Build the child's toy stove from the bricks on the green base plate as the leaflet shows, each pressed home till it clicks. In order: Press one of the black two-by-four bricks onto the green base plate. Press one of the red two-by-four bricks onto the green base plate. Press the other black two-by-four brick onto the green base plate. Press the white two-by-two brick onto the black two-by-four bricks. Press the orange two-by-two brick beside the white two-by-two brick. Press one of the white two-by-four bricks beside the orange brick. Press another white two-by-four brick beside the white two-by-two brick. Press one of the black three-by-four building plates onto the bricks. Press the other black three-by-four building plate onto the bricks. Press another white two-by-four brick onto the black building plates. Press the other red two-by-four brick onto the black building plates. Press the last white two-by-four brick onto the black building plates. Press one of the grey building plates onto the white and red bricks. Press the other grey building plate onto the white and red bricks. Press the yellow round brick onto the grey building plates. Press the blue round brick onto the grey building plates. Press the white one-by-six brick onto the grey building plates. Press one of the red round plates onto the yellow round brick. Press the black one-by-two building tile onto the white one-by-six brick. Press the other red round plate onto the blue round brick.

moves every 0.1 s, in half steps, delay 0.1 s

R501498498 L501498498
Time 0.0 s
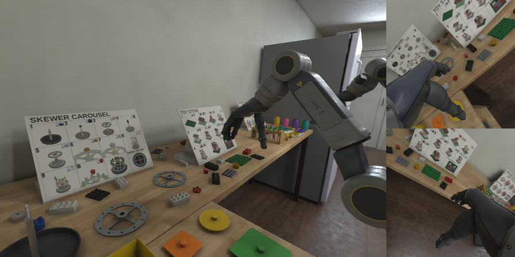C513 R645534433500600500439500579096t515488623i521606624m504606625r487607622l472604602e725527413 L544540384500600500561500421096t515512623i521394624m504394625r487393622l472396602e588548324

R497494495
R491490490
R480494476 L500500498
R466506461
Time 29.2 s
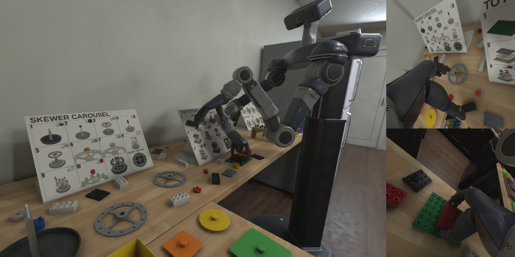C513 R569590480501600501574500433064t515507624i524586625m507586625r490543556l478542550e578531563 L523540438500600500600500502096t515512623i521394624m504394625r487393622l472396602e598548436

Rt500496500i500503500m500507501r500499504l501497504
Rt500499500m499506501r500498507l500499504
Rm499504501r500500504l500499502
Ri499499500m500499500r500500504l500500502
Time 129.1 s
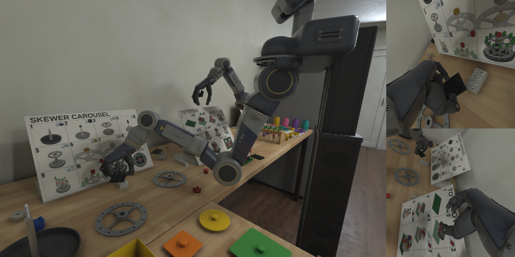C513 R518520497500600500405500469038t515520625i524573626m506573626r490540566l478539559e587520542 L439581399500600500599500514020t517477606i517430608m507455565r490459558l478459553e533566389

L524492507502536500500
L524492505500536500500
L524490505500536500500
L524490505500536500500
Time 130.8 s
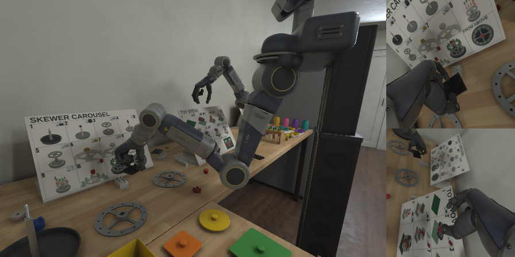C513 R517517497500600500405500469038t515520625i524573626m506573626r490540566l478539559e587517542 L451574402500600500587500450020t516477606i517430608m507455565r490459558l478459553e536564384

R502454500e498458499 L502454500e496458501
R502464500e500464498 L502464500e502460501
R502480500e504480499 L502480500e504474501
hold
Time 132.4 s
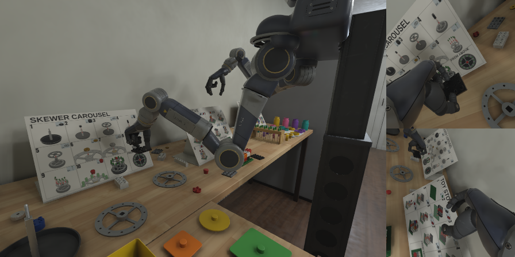C513 R539507505500600500401500490038t515520625i524573626m506573626r490540566l478539559e612507536 L454564426500600500575500433020t516477606i517430607m507455565r490459558l478459553e534554390

R500500498 B483513431
B485513434
B487511441
B489509452
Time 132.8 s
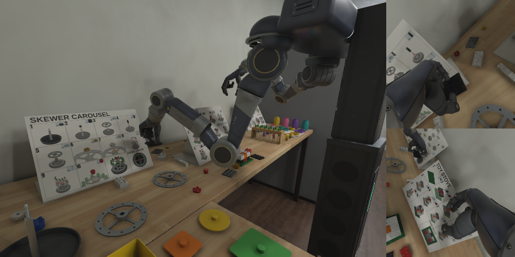C513 R561507508500600500401500511038t515520625i524573626m506573626r490540566l478539559e640507523 L461563449500600500559500419020t516477606i517430607m507455565r490459558l478459553e532554397

B491507465
B494504478
hold
hold
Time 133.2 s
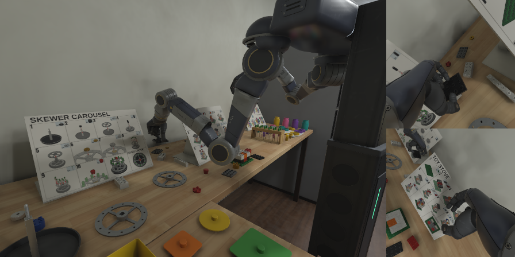C513 R571507508500600500402500520038t515520625i524573626m506573626r490540566l478539559e653507513 L466564458500600500551500414020t516477606i517430607m507455565r490459558l478459553e532554401

hold
hold
hold
L503496495
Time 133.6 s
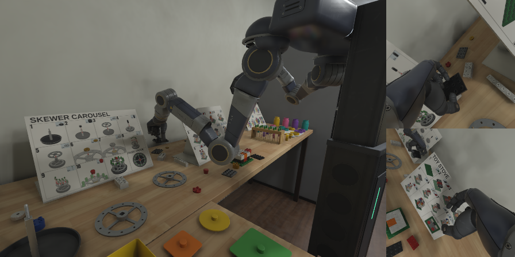C513 R570507508501600500402501520038t515520625i524573626m506573626r490540566l478539559e653507513 L466564459500600500551500414020t516477606i517430607m507455565r490459558l478459553e532554401

L509486494500502500500
L521474493500508500500
L546472485500516500500
L573476478500524500500
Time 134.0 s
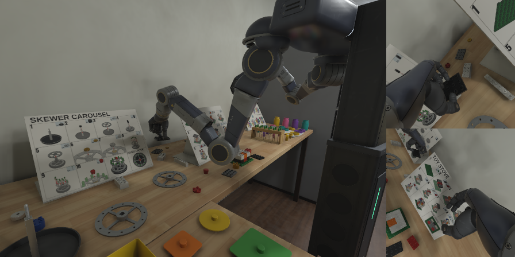C513 R570507508501600500402500520038t515520625i524573626m506573626r490540566l478539559e654507513 L469560457500600500547500412020t516477606i517430607m507455565r490459558l478459553e532554401

L593484476500532500500
L604490479500538500500t500497499i501505498m500500499r500499499l500499499
L607494491500538498500t500496499i501506498m500500498r500499498
L609498501500538498500i501507498l500499499
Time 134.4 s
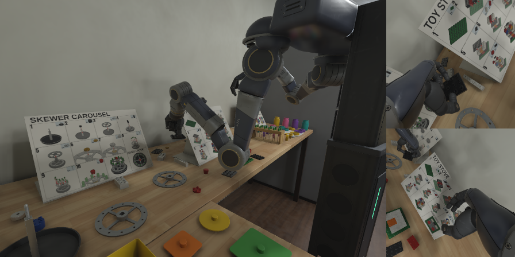C513 R571507508501600500402500520038t515520625i524573626m506573626r490540566l478539559e653507513 L490557453499600500524500403020t516477607i517430607m507455565r490458558l478459552e540556396

L609500509500538498500t500494498i501508497l500500499
L607500517501538498500i501508497m500500499r500499499
L605504526501538498500
L604508531500538498500
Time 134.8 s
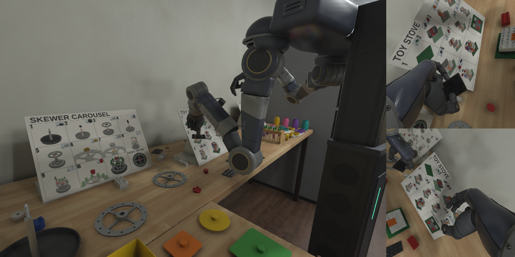C513 R571507508501600500402500520038t515520625i524573626m506573626r490540566l478539559e653507513 L514557456500600500495500400020t516477607i517430607m507455563r490457556l478459551e548558391

L601512533500536498500t500494498i501507497
L599518534501536498500
L597526534501538498500
L593534535500538500500
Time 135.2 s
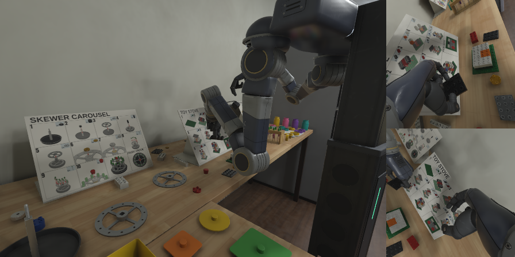C513 R571507508501600500402500520038t515520625i524573626m506573626r490540566l478539559e653507513 L536561464501600500467500406020t516477607i517430607m507455563r490457556l478459551e551558389

L588544532500536500500t500493498i501508497
L585550529501536498500
L576556527501534498500
L565558523502530500500
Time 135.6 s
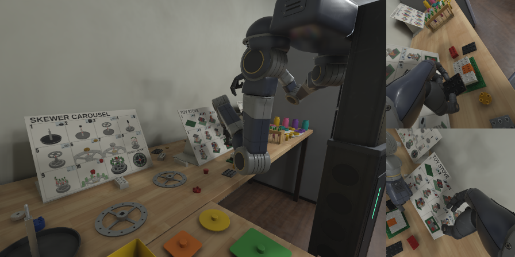C513 R571507508500600500402500520038t515520625i524573626m506573626r490540566l478539559e653507513 L556571471501600499441500419020t516477607i517430607m507455563r490457556l478459551e552558388

L545548516502522500500
L524534507502512500500
L509518502
Lt501496498i501505498
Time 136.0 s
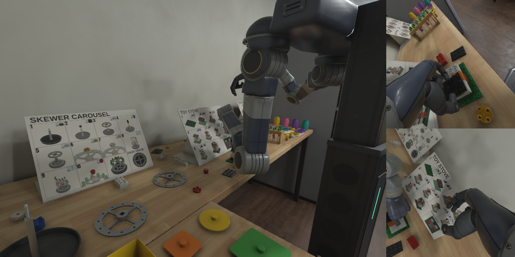C513 R571507508500600500402500520038t515520625i524573626m506573626r490540566l478539559e653507513 L565581475501600499431500428020t516477607i517430607m507455563r490457556l478459551e551558388

L500500498502500500500t501498499i501503499
Lm500500501r500500501
Lt500498499m500500502r500501501l501500501
hold
hold
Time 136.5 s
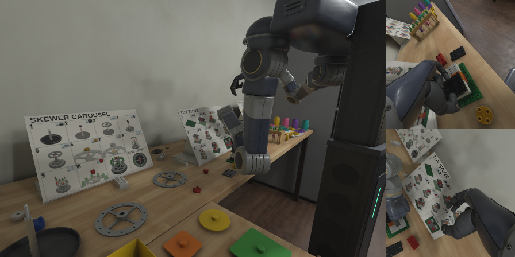C513 R571507508500600500402500520038t515520625i524573626m506573626r490540566l478539559e653507513 L565581475501600500431501428020t516478607i517430607m507455564r490458557l478459552e552558388

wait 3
L497500497
hold
L500498498
hold
hold
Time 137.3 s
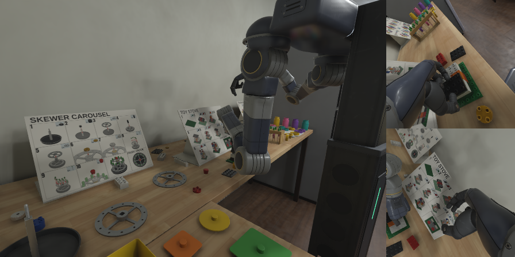C513 R571507508500600500402500520038t515520625i524573626m506573626r490540566l478539559e653507513 L565581475501600500431501428020t516477607i517430607m507455565r490458557l478459552e552558387

L502502501499502502500
L503504503497504503500
L502504501
L500504498
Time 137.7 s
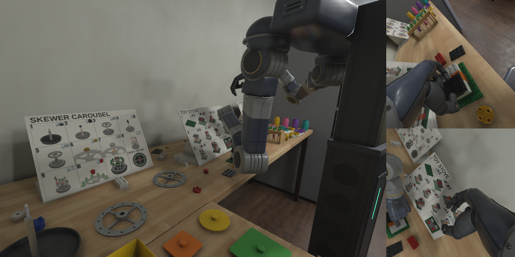C513 R571507508500600500402500520038t515520625i524573626m506573626r490540566l478539559e653507513 L565582475500600498429499429020t516477607i517430607m507455565r490458557l478459552e551558389

L500504498
L500504498
L501504498
L501504498
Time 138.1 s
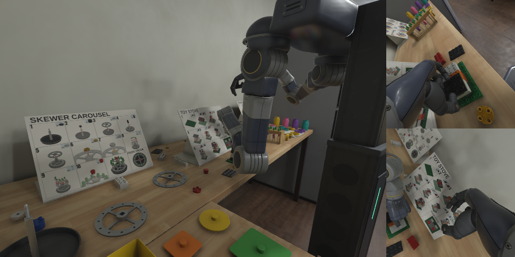C513 R571507508500600500402500520038t515520625i524573626m506573626r490540566l478539559e653507513 L565583475500600498429499429020t516477607i517430607m507455565r490458557l478459552e551558389

L500510498t500497498r500500501
L500516498t500496498i500504499r500499500
Li500505499m500500499r500499499
Lt500495499i500506500l500500499
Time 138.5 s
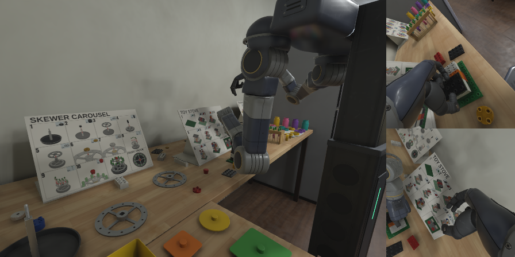C513 R571507508500600500402500520038t515520625i524573626m506573626r490540566l478539559e653507513 L565583475500600499429499429020t516477606i517430606m507455565r490457558l478459552e551558388

L500512498t501494498i501507499m500500498
Lt500493498i501508499r500500499
hold
L501506498
L501500498500500500500t500495499i500506499
Lt500498499i500502499
Lt500501499i500499499
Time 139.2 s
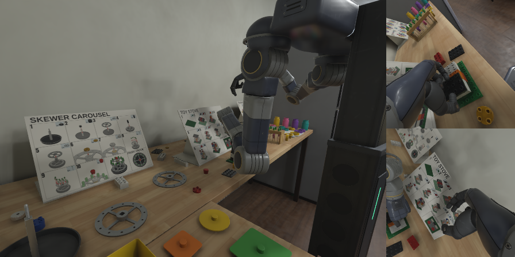C513 R571507508500600500402500520038t515520625i524573626m506573626r490540566l478539559e653507513 L565583475500600499429499429020t516478607i517430607m507455563r490457556l478459551e551558388

Lt500502500i500498500
Lt500502500i500498500
hold
L500498498t500501500
L500494498t500501500
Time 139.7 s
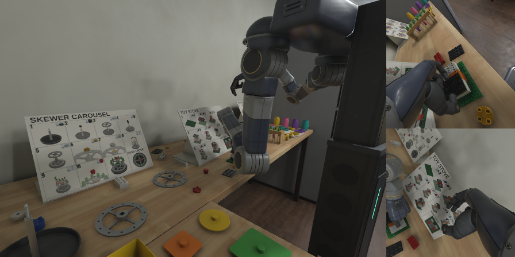C513 R571507508500600500402500520038t515520625i524573626m506573626r490540566l478539559e653507513 L565583475500600499429499429023t516479606i517428606m507455563r490457556l478459551e551558388

L500488500t501496500i500503501m499501512r500503510l501502508
L501488504
L500490508502502500500i500504501
Lt500497501i500504501
